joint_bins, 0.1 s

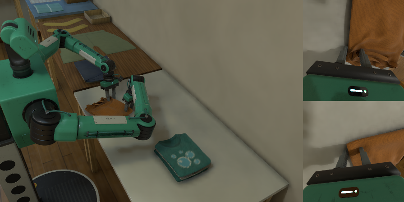R joints 75 13 -85 83 -92 84 -38, 561 58 26, -18 16 -97, -94 -31 13, 36. L joints 84 53 -100 114 90 -67 -11, 505 198 27, -5 -23 -97, -94 -32 13, 36. Torso joints 581. Base. Camera 43 -1064 1045, 41 68 -61, 87 -49 4

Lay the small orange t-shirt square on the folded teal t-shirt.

128 128 128 128 128 128 128 82 128 128 128 128 128 128 128 85 128 128 128 128
